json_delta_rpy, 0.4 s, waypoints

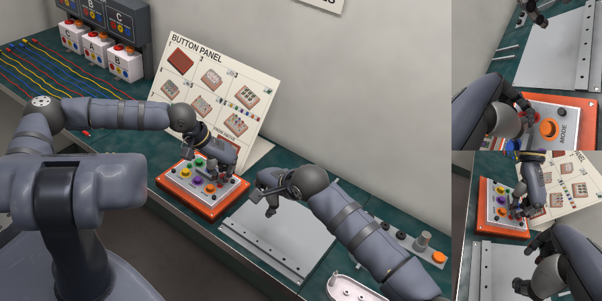R 505 -77 977, 6 7 -100, 62 78 9, 25, tips 15 19 125, 15 74 125, 6 44 74, -10 40 66, -21 39 59. L 565 76 918, 0 0 -100, -52 85 -1, 0, tips 13 -41 123, 18 -52 125, 6 -43 68, -10 -41 61, -21 -40 55. Camera -136 -293 1724, 67 34 -66, 51 -86 6

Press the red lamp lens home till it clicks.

{"right": {"position": {"x": 0.5, "y": 0.0, "z": -0.4}, "thumb": {"thumb_x": 0.1, "thumb_y": -0.2, "thumb_z": 0.0}, "index": {"index_x": -0.5, "index_y": 0.0, "index_z": 0.0}, "middle": {"middle_x": 0.0, "middle_y": 0.0, "middle_z": 0.1}, "ring": {"ring_x": 0.0, "ring_y": 0.0, "ring_z": 0.2}, "little": {"little_x": 0.3, "little_y": 0.0, "little_z": 0.0}}, "left": {"position": {"x": -0.7, "y": 0.5, "z": -15.6}, "rotation": {"roll": 0.3, "pitch": 0.3, "yaw": 0.0}, "thumb": {"thumb_x": 2.0, "thumb_y": -7.0, "thumb_z": -2.0}, "index": {"index_x": 0.0, "index_y": 6.0, "index_z": -2.0}, "middle": {"middle_x": 0.0, "middle_y": -0.3, "middle_z": -3.3}, "ring": {"ring_x": 0.0, "ring_y": -1.0, "ring_z": -2.0}, "little": {"little_x": 0.0, "little_y": 0.0, "little_z": -2.0}}}
